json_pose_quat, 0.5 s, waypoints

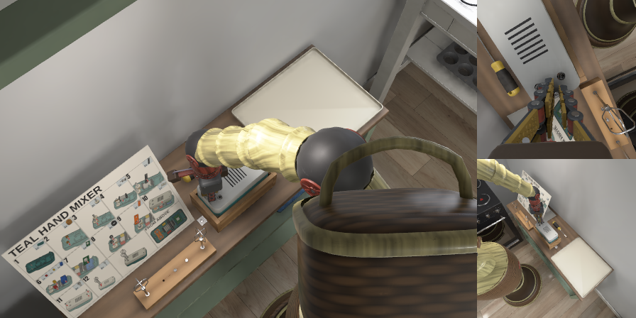R 443 256 153, 0 1 -100, -100 6 0, 8. Base. Camera -38 339 1439, 39 -13 -91, -33 -94 -1
{"arm": {"position": [0.443, 0.256, 0.153], "rotation": [0.004, -0.686, 0.727, 0.002], "gripper": 0.008}, "base": [0.000, 0.000, 0.000]}

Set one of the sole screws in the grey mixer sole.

{"arm": {"position": [0.445, 0.253, 0.151], "rotation": [0.007, -0.687, 0.727, 0.000], "gripper": 0.006}}
